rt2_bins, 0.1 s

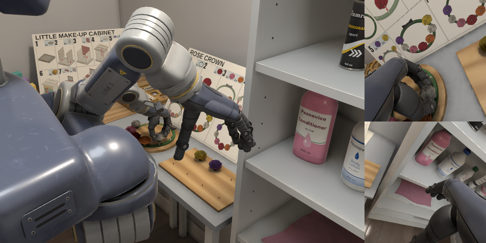R 300 -210 337, 0 0 -100, 91 -42 0, 96, tips 15 -12 123, 21 106 124, 4 106 125, -13 107 122, -28 104 102. L 599 225 57, 2 1 -100, -100 -2 -2, 28, tips 15 -23 124, 24 -66 125, 6 -67 125, -10 -43 56, -22 -42 51. Base. Camera -132 -530 678, 66 59 -48, 67 -75 0

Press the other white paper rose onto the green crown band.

0 128 128 128 128 128 128 0 128 128 128 128 128 128 128 128 128 128 128 128 128 128 128 128 128 126 128 128 128 219 128 128 128 128 128 128 128 128 128 128 128 128 128 128 128 128 128 128
